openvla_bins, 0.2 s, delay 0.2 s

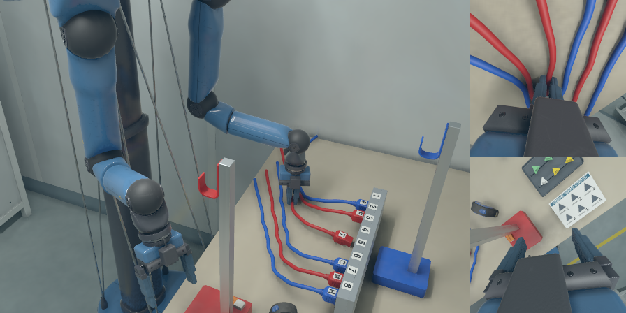R -139 290 1107, 21 93 31, -77 35 -53, 94. L 188 140 1652, -1 83 56, -100 -2 2, 10. Base. Camera 1051, 1 -83 -56

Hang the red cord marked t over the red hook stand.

128 128 128 128 128 128 255 131 110 115 128 128 128 0 128 128 128
